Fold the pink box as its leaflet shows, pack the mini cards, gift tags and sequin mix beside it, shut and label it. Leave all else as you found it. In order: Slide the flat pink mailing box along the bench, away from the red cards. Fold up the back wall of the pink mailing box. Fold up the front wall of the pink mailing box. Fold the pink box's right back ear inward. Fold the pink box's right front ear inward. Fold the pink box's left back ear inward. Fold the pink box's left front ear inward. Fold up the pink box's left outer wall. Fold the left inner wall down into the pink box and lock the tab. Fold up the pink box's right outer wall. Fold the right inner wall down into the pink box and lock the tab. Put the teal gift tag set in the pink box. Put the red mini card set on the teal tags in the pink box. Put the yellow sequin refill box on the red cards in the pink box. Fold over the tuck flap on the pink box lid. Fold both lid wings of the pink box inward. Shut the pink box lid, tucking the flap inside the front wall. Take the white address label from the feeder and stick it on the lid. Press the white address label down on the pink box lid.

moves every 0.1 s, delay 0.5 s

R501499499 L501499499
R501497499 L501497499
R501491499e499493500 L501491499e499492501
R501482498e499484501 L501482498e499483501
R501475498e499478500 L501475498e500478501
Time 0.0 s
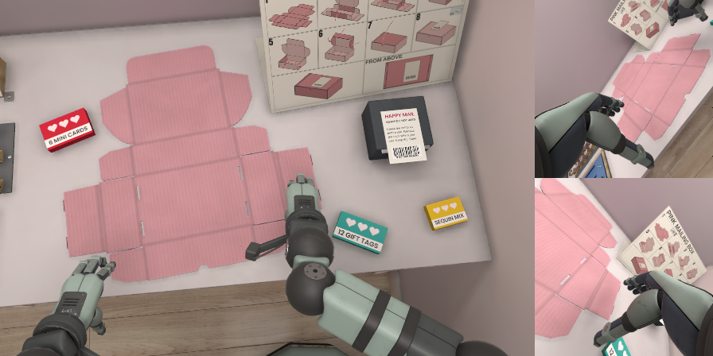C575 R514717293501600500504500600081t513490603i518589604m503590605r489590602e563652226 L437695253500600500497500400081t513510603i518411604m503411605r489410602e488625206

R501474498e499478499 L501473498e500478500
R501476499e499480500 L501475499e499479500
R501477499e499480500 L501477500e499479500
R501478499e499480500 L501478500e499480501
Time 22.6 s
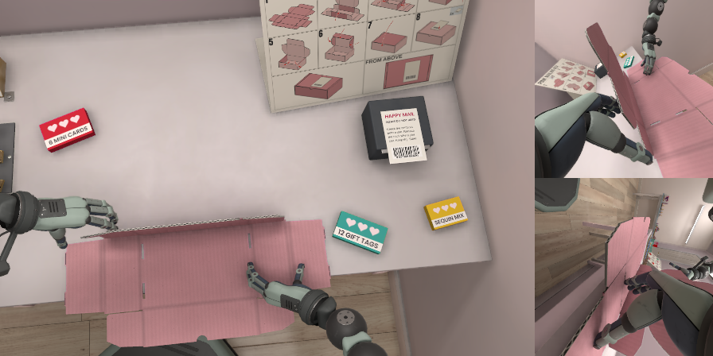C575 R506747266489568573401497488081t512488603i518590604m503590605r489590602e552666187 L422711278508597479406500466079t513507604i518415605m503414605r490414602e378609249

Rt514515503i507490503 L497521529500490500500
L498524527500490500500
L498528525501491500500
R500511497 L498529521501492500500
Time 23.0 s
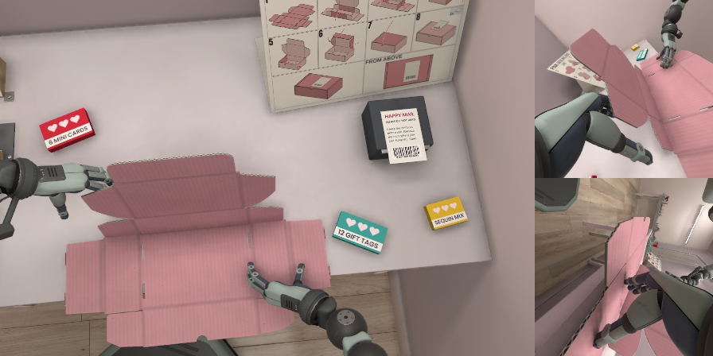C575 R506747266489568573401497488081t513488603i518590604m503590605r489590602e552666187 L420713299514596475413500452080t513507604i518414605m503414605r490414602e374618259

R500500497t514516503i507489503 L499518512500495500500i499500501
R503488497
R519487501i504490503 L500499499501499500500
R534492505t500505501i497496501m500498500r500498500
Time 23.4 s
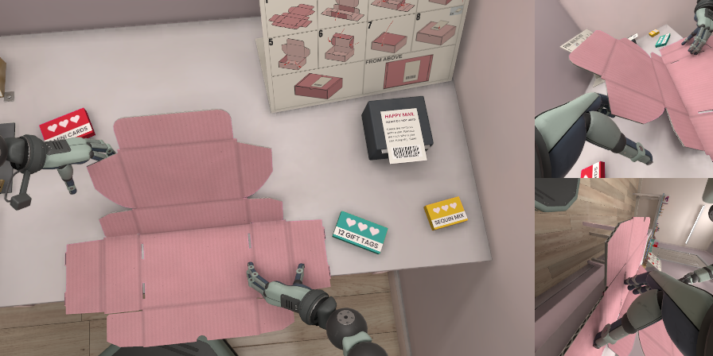C575 R506746266489568573401497488081t513488603i518590604m503590605r489590602e552666187 L419722311518596476420500440080t513507604i518414605m503414605r490414602e374627267

R538499510t490495499i494502499m500495500r500495500 L500499498
R531504514t488492499i494504498 L500500499i501500500
R517508510t492498499i497504499m500499500r500496500
R504511503t496496499i498503499m500498500
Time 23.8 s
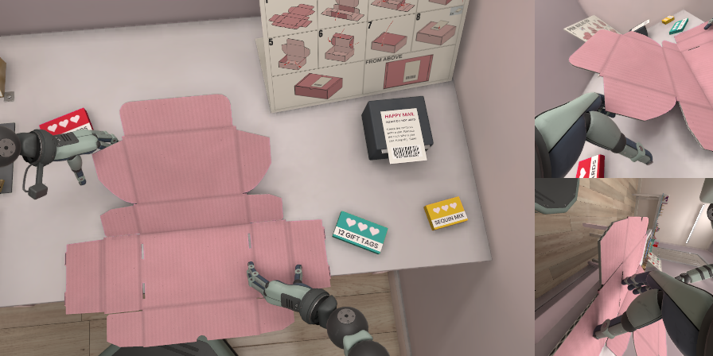C575 R507744266489569571401497488072t523500606i524581606m503590605r489590602e552664185 L419729316519596477424500435080t513507604i517414605m503414605r490414602e374631269

R498512499e498505512
R498511498e497502511
R498510498i502499500
Ri504499500
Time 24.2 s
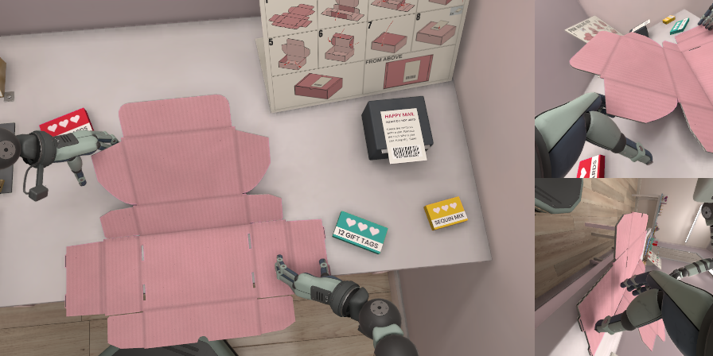C575 R522744270489569571401496488074t515497605i519582606m503585605r490585603e552665188 L419728316519596478425500434080t513507604i517414605m503414605r490414602e375630269

Ri506499501
Rt504501500
Ri507499501 Li499500500
Rt505501501i508498501
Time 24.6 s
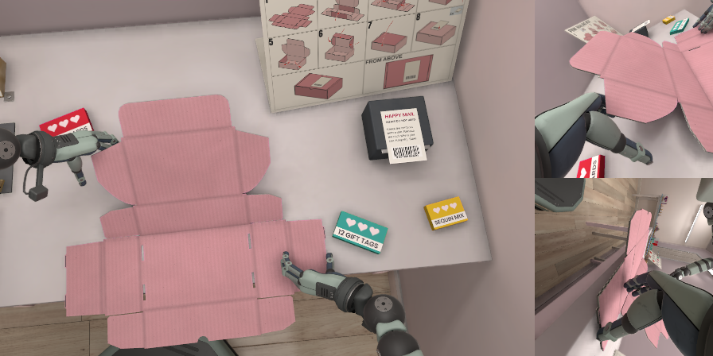C575 R522747270488568572401496487077t511494604i513584605m503584605r490584603e551665190 L419728315519596478425500434080t513507604i518414605m503414605r490414602e375630269

Rt505502501
R499508499t505502501i508498501 L499501501
Rt505502501i509498501 Li501500500
Rt505502501i508498501
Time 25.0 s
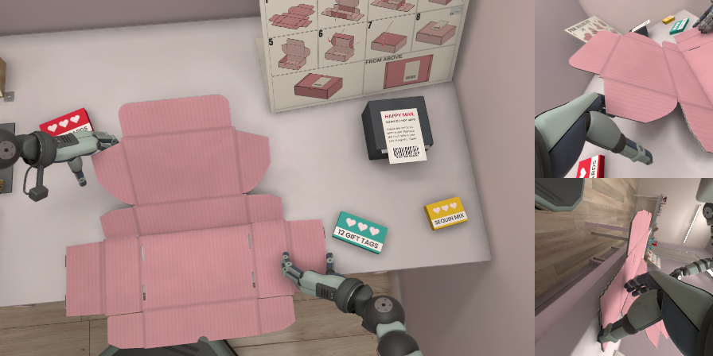C575 R522747270487568572401495487078t510494604i513584605m503584605r490584603e551666190 L419728315519596478425500434080t513507604i518414605m503414605r490414602e375631269

Rt505503501
Rt505503501i508497501
Ri509497501 L500495496500501500500
R499511499t506503500 L500487488500502500500
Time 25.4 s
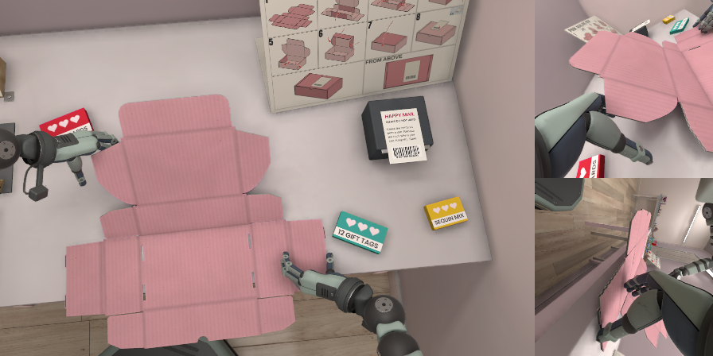C575 R522747271487568572401495487077t511494604i514584605m503584605r490584603e551666190 L419729316519596478425500434080t513507604i517414605m503414605r490414602e375631269

R499512499i509497501e497501508 L500480481499503500500
R499514498i510496501e497501511 L500479480499504499500
Re498502510 L501478476499505499500
R498514498t506504501 L503475468499507500500i499500500
L505474459500509500500
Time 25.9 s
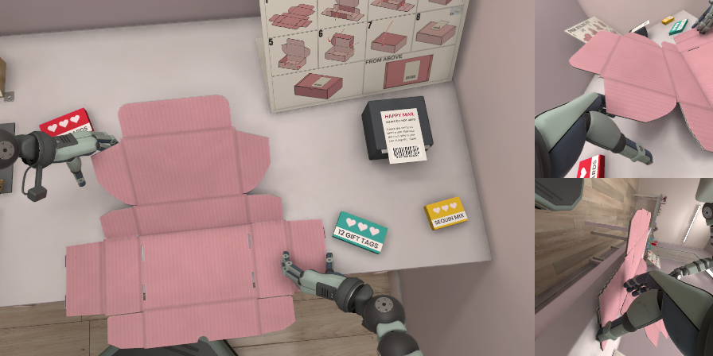C575 R522747271487568572401495487077t512494604i515585605m503584605r490584603e551666190 L418726313519596478424500435080t513507604i518414605m503414605r490414602e374628268

Ri511495501 L506480455499510500500
Rt507505502 L506487458500510500500i500501500
L506495464502511502500
Rt507506502i512495502 L505501469504512503500
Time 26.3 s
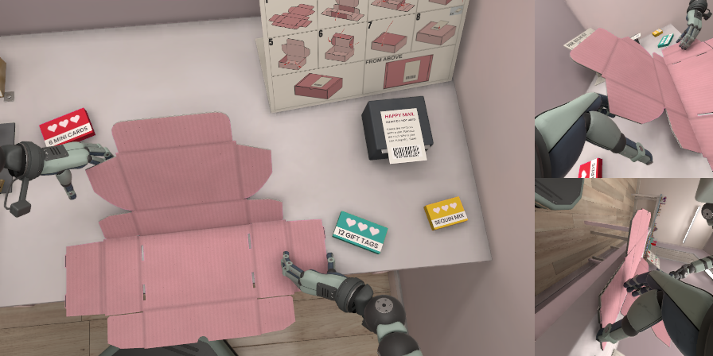C575 R522747271487567573401495487078t512494604i515585605m503584605r490584603e551665192 L419716302518595476419500441080t513507604i518414605m503414605r490414602e373619260

Ri512495502 L506504470505512503500i501500500
Rt507506501 L506507472506510502500
Rt507506501i513494501 L506511475507508502500
L505513479507507503500i502500501
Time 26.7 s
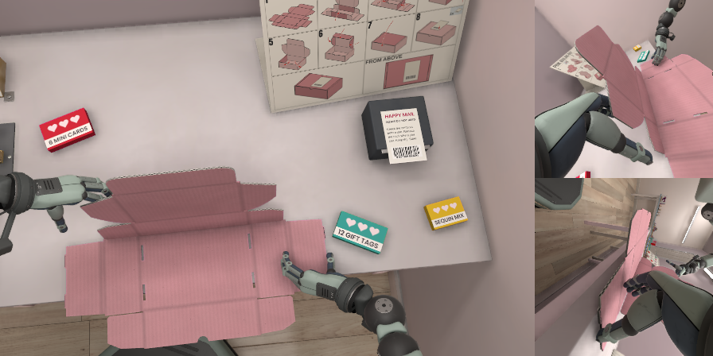C575 R522747271487567573401494487078t512493604i515584605m503584605r490584603e551665192 L421710284513596475411500454079t513507604i517415605m503414605r490414602e375610250

L506515481507506503500
Rt507506502i513493501 L506517488508506502500
L505520499508505502500
L504521507509505503500
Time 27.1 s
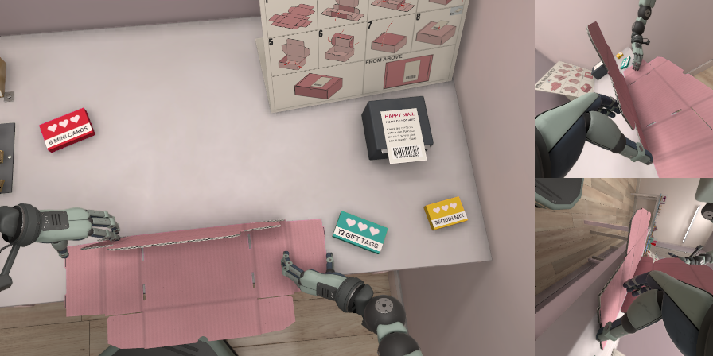C575 R522747271487567573401494487077t512494604i516584605m503584605r490584603e551665192 L423713272507598483405501468080t513507604i517415605m503414605r490414602e380607246

Rt507507501i513493501 L503521510509505503500
L503521511507504502500
L504521512505502501500
Ri512492501 L504521513i501496499
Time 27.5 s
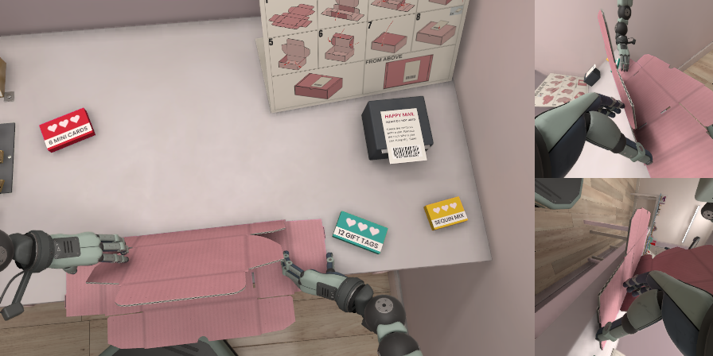C575 R522747271487567573401494487077t513494605i517584605m503584605r490584603e551665192 L426720267502600494403501476080t513507604i518414605m503414605r490414602e386609248

R499516497 L504521514502500501500i500494498
Rt506508501 L503516512i500491498
L501509506501500500500i500495499
Rt506508501
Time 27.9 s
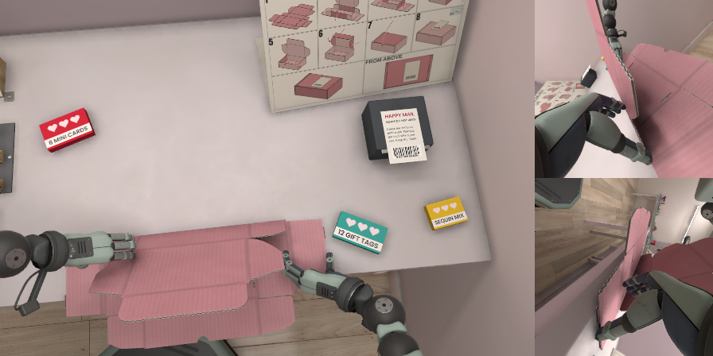C575 R522746271487567573401494487077t513494604i518584605m503584605r490584603e551665192 L427728272499600505402500481077t513507604i518419607m503414605r490414602e390615255

hold
Rt506508502i512491502 Li502500500
L500501498i502500500
Ri512490502 L499503497i502501500
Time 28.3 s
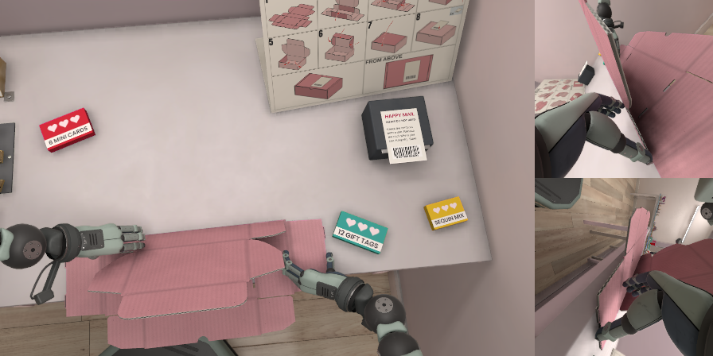C575 R522746271487567573401494487077t513495604i518585605m503584605r490584603e551665192 L428735276499600507402500481081t513507604i517412605m503414605r490414602e392621261

Rt505507501 L499506494499500501500
Ri512490501 L499509491
L500512490499500500500i502501500
L500514491498500500500
L500513492i504501500
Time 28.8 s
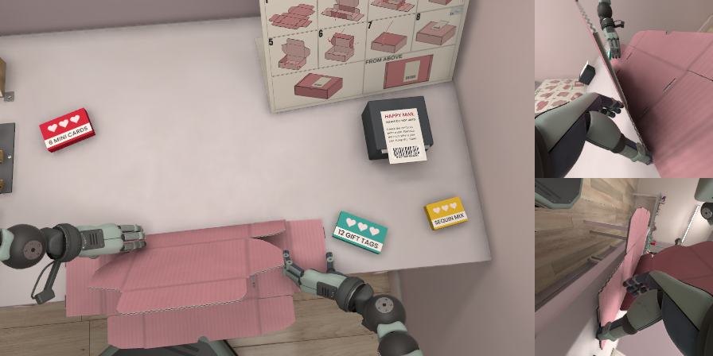C575 R522746271487567573401494487076t513495605i518585605m503584605r490584603e551665192 L428735276499600508402501481080t513507604i517413605m503414605r490414602e391621261

Ri512489502 L499511494
Rt505508502 Li508503501
Li509504501
Li510505501
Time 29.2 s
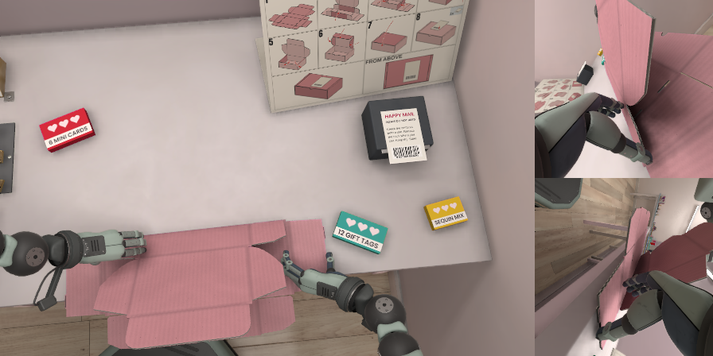C575 R522746271487567573401494487077t513495604i518585605m503584605r490584603e551665192 L428738273500600507402502480080t513507604i515413605m503414605r490414602e392624263

Li511504501
Li511504500
L499505496i512503500
L499498499
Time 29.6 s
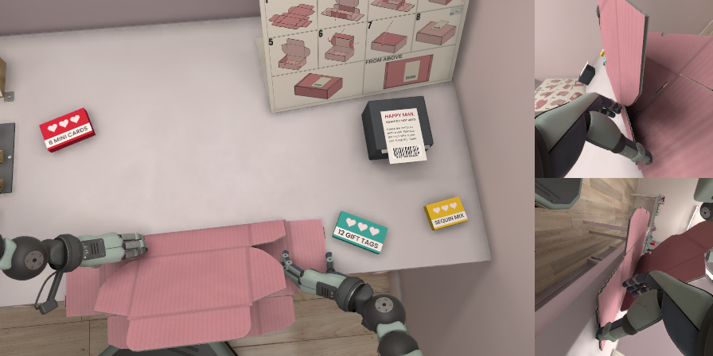C575 R522746271486567573401493487076t513495604i518584605m503584605r490584603e551665192 L428739273502600507402504479081t513507604i512412604m503414605r490414602e391625265

L499491505i509505501
Ri511489501 L499487509
L496482506498500501500i504504502
Ri511488501 L493474499494497499500i501503502e492479482
L492468494490495498500
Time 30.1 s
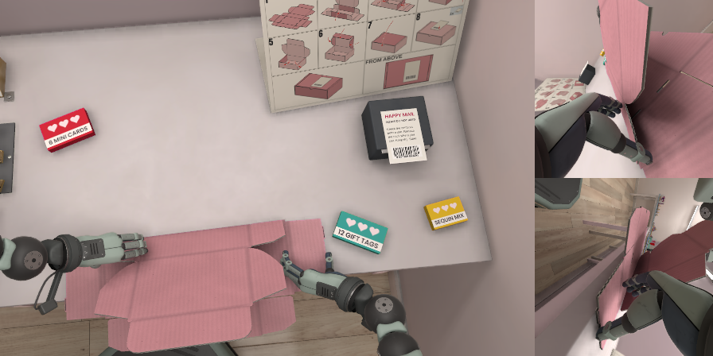C575 R522746271486567573401493487076t512495605i518584605m503584605r490584603e551665192 L428739273501600506402503479081t513507604i518411603m503414605r490414602e391624264

Rt506506501i511487502 L491466494489495498500i498501501
L490471501490494497500i497500500
L490480511491492497500i497500500
Rt507506501i510486502 L491487519491491497500i497500500
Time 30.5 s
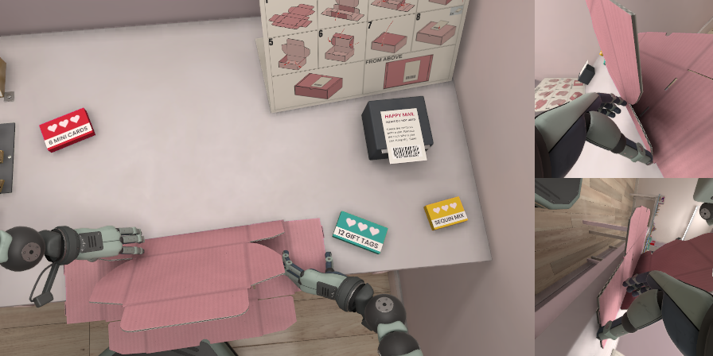C575 R522746271486567573401493487076t512496605i518585605m503584605r490584603e551665192 L427732275500600503402500479080t513507604i525415605m503414605r490414602e389617258

L491491522491491497500i498497499
L491495521492491497500i498496499
Rt507506501i510486503 L492501518495492498500i497497499
L493504516497494499500
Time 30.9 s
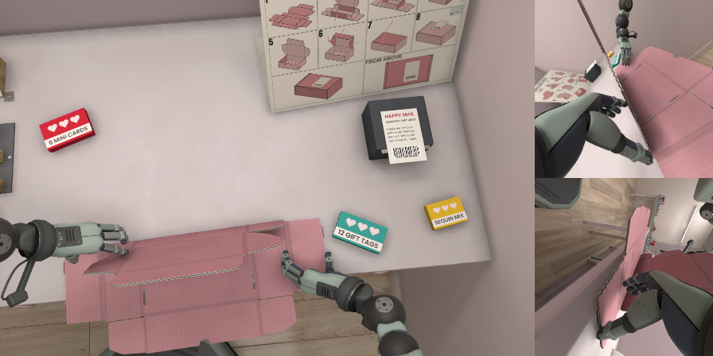C575 R522746271486567573401493487076t512496605i518585605m503584605r490584603e551665192 L423719273504599489405500470079t513507604i522417606m503414605r490414602e382610250

L493506514498494499500
Ri510486502 L493507514498494499500
L493508514499494499500
L490508510499492499500
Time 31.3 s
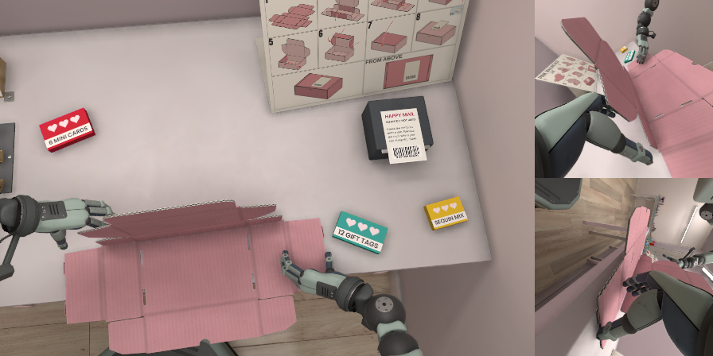C575 R522746271486567573401493487076t512495604i518585605m503584605r490584603e551665192 L419715282510597478409500457079t513507604i519416606m503414605r490414602e376612253

Ri510486501 L482509505499490499500
L476509502499489499500
L474509501499489499500
R500509497t502502501i503494501m500497500r500498500 L478507497499491499500
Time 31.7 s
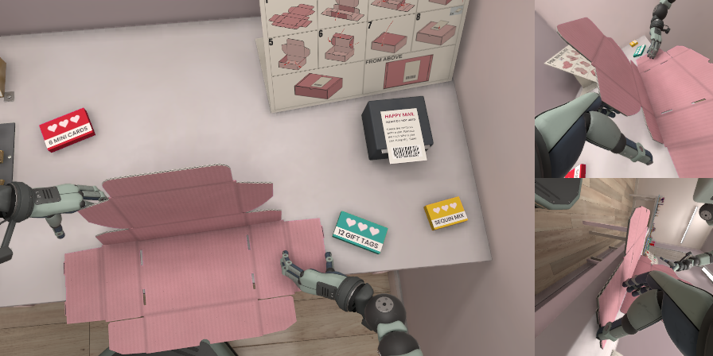C575 R522746271486567573401493487076t512495604i518584606m503584605r490584603e551665192 L417717287513596476413500451080t513507604i517415605m503414605r490414602e374614256

R500498497t501501500i501493500m500495500r500496500e498486502 L484502489
R501488495496503499500t500501500i500494500m500495500e499482497 L488497482
R502479492493506504500i500494500m500495500r500496500 L488495479
R502477489490509508500t500516501i499493501m500495500r500496500 L490496482
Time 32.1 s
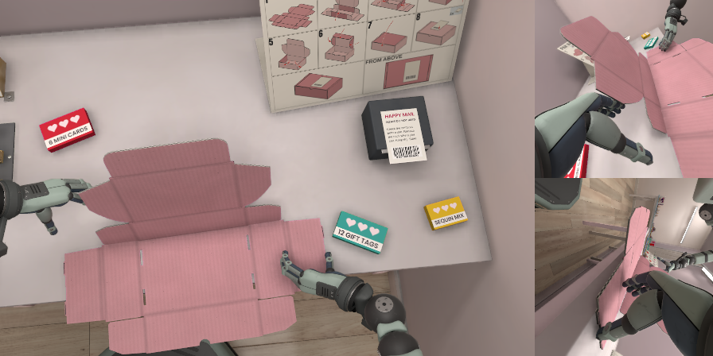C575 R522746271485567573401493487076t512495604i518584605m503584605r490584603e551665192 L408721290519595477422500438080t513507604i517415605m503414605r490414602e366617257

R501478488489510510500t501533499i499485500m500491499
R502479490489510510500t500501500i500501500m500500501r500499500 L498500498
R502480491489509510500t500496499i500504499m500502500
R501484493492507508500t499487499r500499500
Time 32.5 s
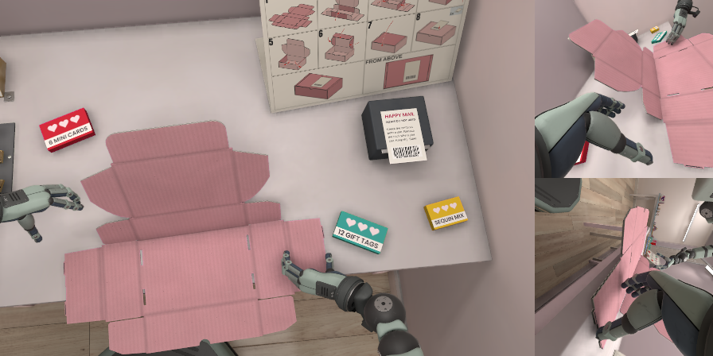C575 R522744270487571569401492490070t513496604i518578605m503579605r490580602e551660190 L402722285521595477426500433080t513507604i517415605m503414605r490414602e362615253

R500492495496504504500t500494499i500504500r500500499
Ri500502500m500501500
Rt500498500r500501500
hold
